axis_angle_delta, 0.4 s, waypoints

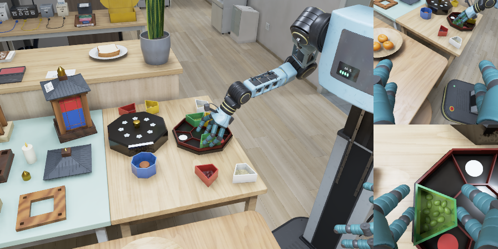R 346 -398 857, 55 -17 -82, -30 -95 0, 69, tips 19 -42 131, 19 42 131, -19 36 132, -19 -36 132. L 422 236 1096, 11 -83 -54, -96 -22 15, 112, tips 19 66 131, 19 -66 131, -19 -66 131, -19 66 131. Base. Camera 944 403 1611, -44 -69 -57, -84 54 0

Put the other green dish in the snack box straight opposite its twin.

right position: 0.3 0.5 2.6; rotation: 0.04 0.35 0.93 3.2; gripper: 7.5; thumb: 0.0 -0.3 0.0; index: 0.0 0.3 0.0; middle: 0.0 0.4 0.0; ring: 0.0 -0.4 0.0
left position: 0.0 0.0 0.0; rotation: 0.29 -0.96 0.02 0.1
base: 0.0 0.0 0.0
